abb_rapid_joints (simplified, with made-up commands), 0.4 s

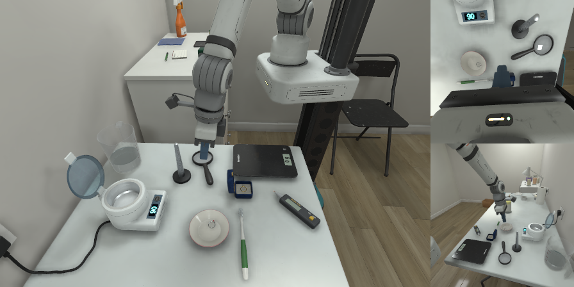R joints -54 47 94 -13 36 72, 431 468 175, 14 -2 -99, -13 -99 0, 0. Torso joints 584. Camera 419 914 568, -4 -78 -63, -100 7 -3
MoveAbsJ [-54.4,47.2,93.7,-12.7,36.0,72.1], v10, fine, tool0;
g_MoveTo 0.0;
Set_torso [584.1];

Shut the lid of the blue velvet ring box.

MoveAbsJ [-54.5,49.6,96.5,-0.5,34.1,62.5], v150, fine, tool0;
g_MoveTo 0.2;
